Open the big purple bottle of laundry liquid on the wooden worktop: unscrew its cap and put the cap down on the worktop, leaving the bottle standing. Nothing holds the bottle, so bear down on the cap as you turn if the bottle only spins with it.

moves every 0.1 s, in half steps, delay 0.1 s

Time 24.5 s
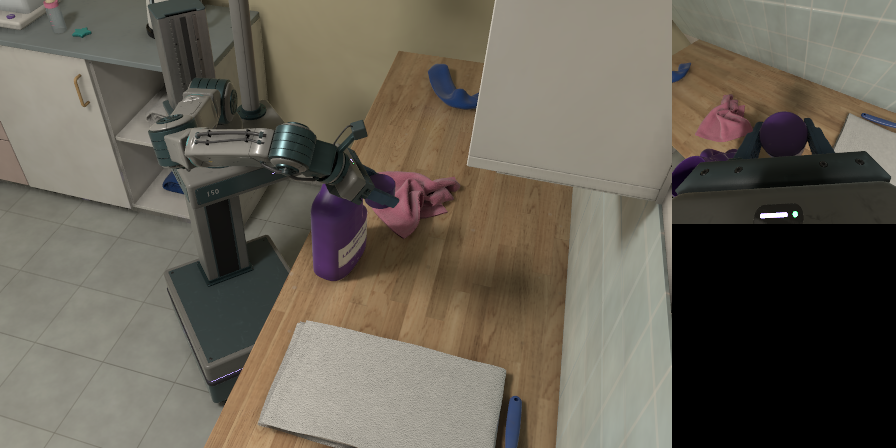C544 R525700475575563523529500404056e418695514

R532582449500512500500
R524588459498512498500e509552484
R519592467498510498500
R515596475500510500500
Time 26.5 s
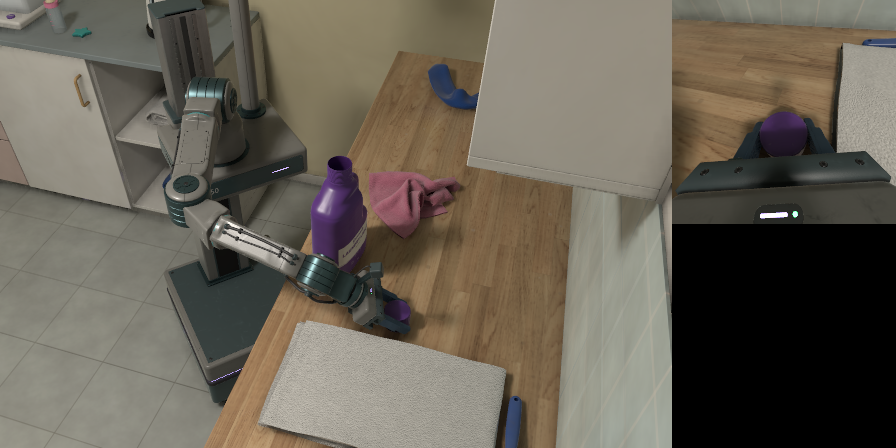C544 R535772458578562502502500400056e417730508

R500502500498500502528
hold
R500502500500500500500
hold
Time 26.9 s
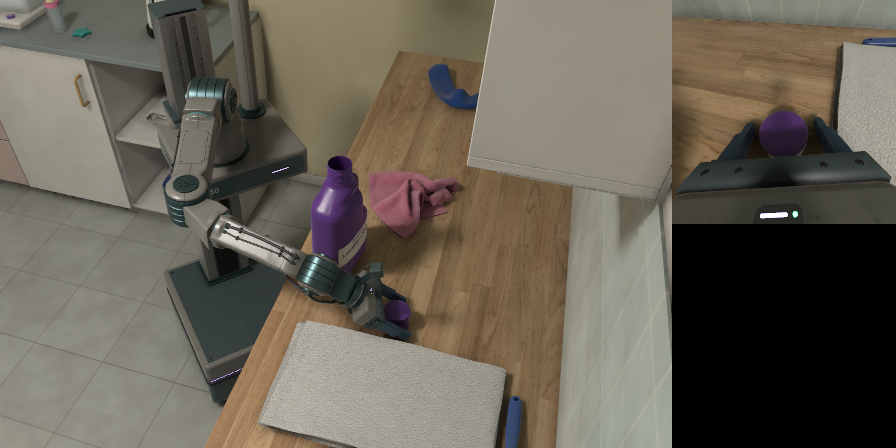C544 R535772458578563502502500400084e417730508

R500496500
R496476500
R488452500e488478500
R474424499e474466501
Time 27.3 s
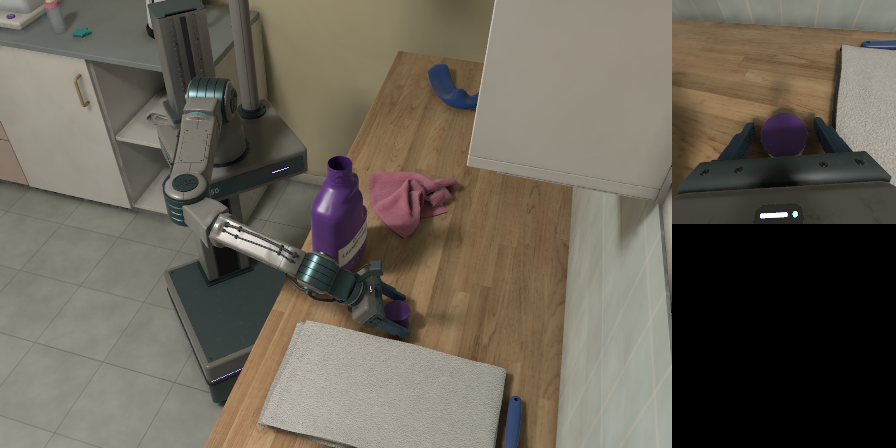C544 R535769458578562502502500400084e417729508

R462408500500500500526
R448402500
R442410500
R446428498
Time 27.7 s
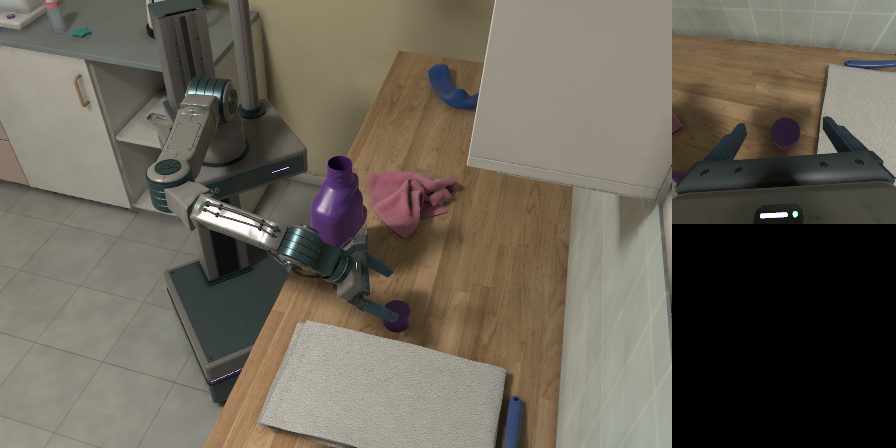C544 R526750458578562501502500400110e410720509

R458452500
R478476501
hold
hold
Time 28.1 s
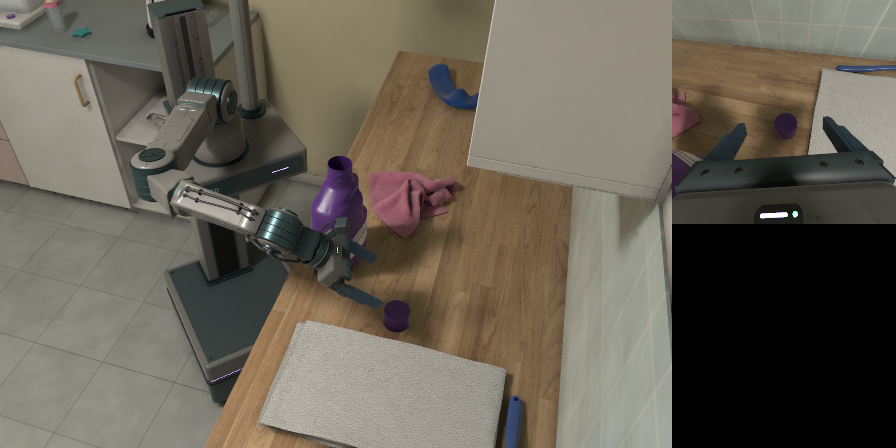C544 R518741457578562501502500400110e402714510

hold
hold
hold
hold
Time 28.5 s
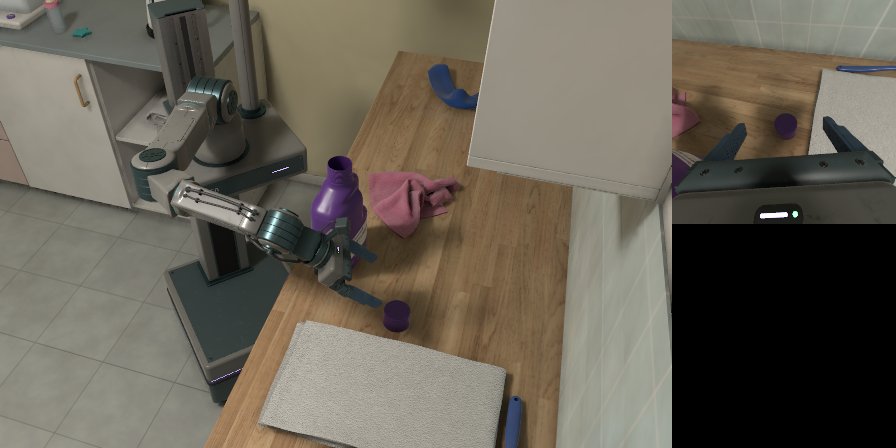C544 R518742457578562502502500400110e403714510

hold
hold
hold
hold
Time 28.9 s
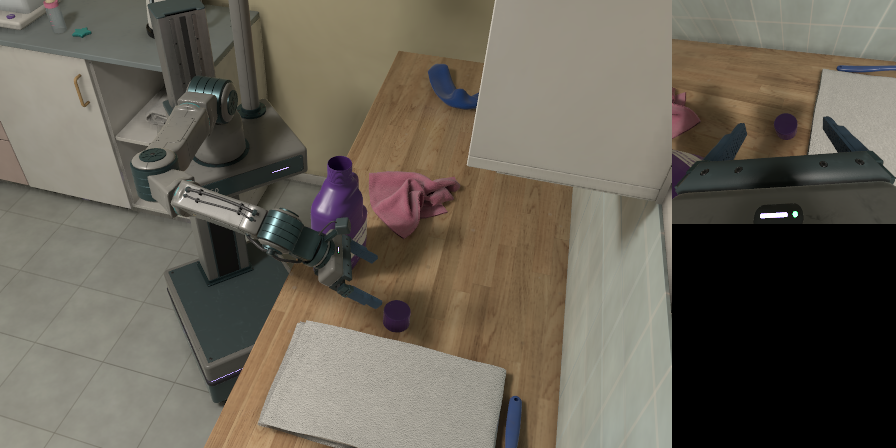C544 R518742457578562502502500400110e403714510

done
